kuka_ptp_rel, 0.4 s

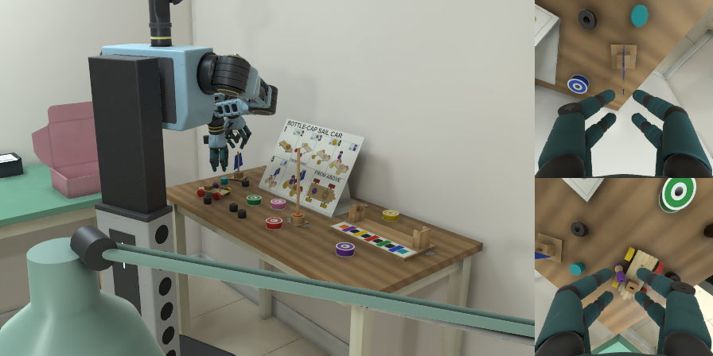R joints 67 -5 -97 66 -116 77 50, 443 92 116, 10 -1 -99, -89 -44 -8, 31, tips 18 -23 131, 19 24 131, -19 23 131, -19 -23 131. L joints 55 14 -55 57 -145 75 133, 648 146 154, 33 5 -94, -16 99 0, 22, tips 19 19 131, 19 -19 131, -19 -19 131, -19 19 131. Torso joints 794. Base. Camera -1201 -1148 719, 81 51 -30, 53 -85 0

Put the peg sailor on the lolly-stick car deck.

R: PTP_REL {A1 -1.58, A2 -3.81, A3 -4.87, A4 -4.82, A5 -3.73, A6 -4.65, A7 -9.19}
R: GRIP(28.6)
R: SET_thumb({thumb_x 0.0, thumb_y -2.0, thumb_z 1.3})
R: SET_index({index_x 0.0, index_y 1.9, index_z 1.2})
R: SET_middle({middle_x 0.0, middle_y 3.1, middle_z 1.4})
R: SET_ring({ring_x 0.0, ring_y -3.1, ring_z 1.3})
L: PTP_REL {A1 0.02, A2 -0.05, A3 -0.02, A4 -0.07, A5 -0.02, A6 -0.01, A7 0.00}
L: GRIP(22.3)
